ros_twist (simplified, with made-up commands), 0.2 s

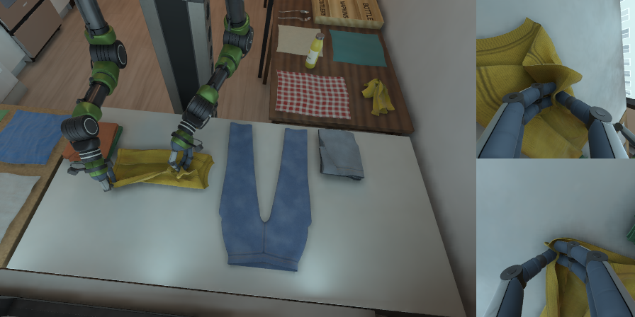R 546 -143 32, 13 0 -99, -88 -46 -11, 0, tips 0 -7 142, 12 6 145, -12 7 145. L 460 96 52, 55 -12 -83, 69 -49 53, 0, tips 0 7 142, 12 -7 145, -12 -8 144. Base. Camera 826 329 838, -48 -2 -88, -11 99 3

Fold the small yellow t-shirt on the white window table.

right_twist: {linear: {x: -0.007, y: -0.010, z: 0.009}, angular: {x: 0.01, y: -0.11, z: 0.00}}
right_gripper: {position: 0.000}
right_thumb: {thumb_x: 0.000, thumb_y: 0.000, thumb_z: 0.000}
right_index: {index_x: 0.000, index_y: 0.000, index_z: 0.000}
right_middle: {middle_x: 0.000, middle_y: 0.000, middle_z: 0.000}
left_twist: {linear: {x: 0.006, y: 0.000, z: 0.001}, angular: {x: 0.00, y: 0.00, z: 0.00}}
left_gripper: {position: 0.000}
left_thumb: {thumb_x: 0.000, thumb_y: 0.000, thumb_z: 0.000}
left_index: {index_x: 0.000, index_y: 0.000, index_z: 0.000}
left_middle: {middle_x: 0.000, middle_y: 0.000, middle_z: 0.000}
cmd_vel: {linear: {x: 0.000, y: 0.000}, angular: {z: 0.00}}
